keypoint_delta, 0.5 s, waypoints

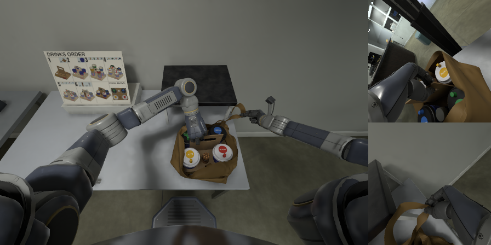R 324 626 471, -66 61 45, 72 34 60, 0, tips 17 43 125, 24 51 125, 6 44 124, -10 43 56, -22 42 51. L 51 570 293, 22 97 4, -15 0 99, 0, tips 13 -38 124, 25 -50 125, 7 -51 124, -10 -43 56, -22 -42 51. Base. Head 0 56. Camera 762, 0 83 56, 100 0 0

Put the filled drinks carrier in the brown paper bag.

R484477486495496496501499502t504542476i493480490m497484489r500500500l501499501 L499505499498500499498500499t508462479i493517492m497518489r500501500l501501501 B500500500
